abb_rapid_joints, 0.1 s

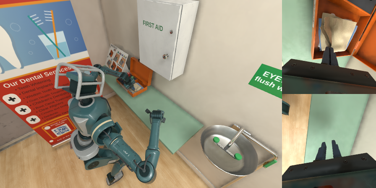R joints 111 83 -98 126 -87 71 -75, 416 -294 122, 41 24 -88, 77 43 47, 20. L joints 96 49 -93 115 72 -80 -22, 493 184 68, 40 0 -92, 92 0 40, 2. Torso joints 265. Base. Camera -4 -684 935, 41 60 -69, 81 -59 -4
T_ROB_R: MoveAbsJ [111.0,83.1,-98.3,126.2,-86.9,71.1,-75.4], vmax, fine, tool0;
T_ROB_R: g_MoveTo 19.7;
T_ROB_L: MoveAbsJ [95.8,48.7,-93.4,114.6,72.0,-80.1,-21.9], vmax, fine, tool0;
T_ROB_L: g_MoveTo 1.9;
Set_torso [264.6];
Set_base [0.0,0.0,0.0];

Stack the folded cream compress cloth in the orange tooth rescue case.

T_ROB_L: MoveAbsJ [94.8,50.6,-94.3,119.9,64.0,-78.5,-17.2], vmax, fine, tool0;
T_ROB_L: g_MoveTo 0.0;
Set_base [-0.1,0.1,0.0];
